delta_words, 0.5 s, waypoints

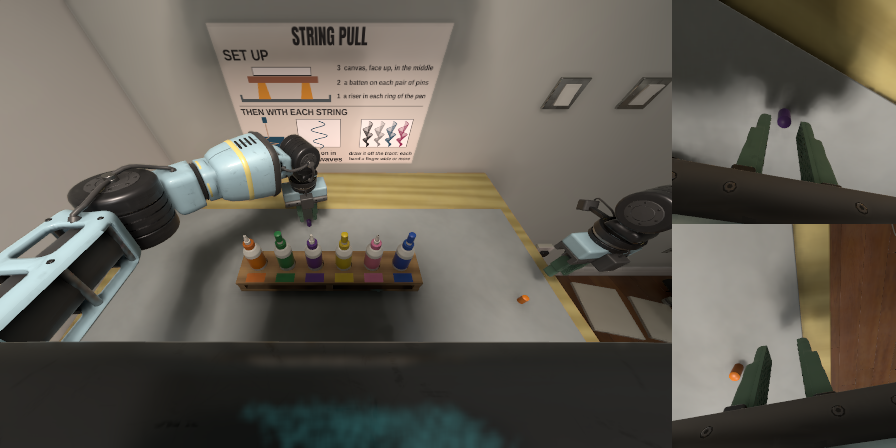R 522 473 252, -1 100 0, 100 1 10, 28. L -83 496 441, -1 100 1, 97 0 25, 28. Base. Head 0 50. Camera 1407, 0 77 64, 100 0 0

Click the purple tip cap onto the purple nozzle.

R left 1 away 1 tipnear 1 L down 24 tipaway 0 close 28 B500500500
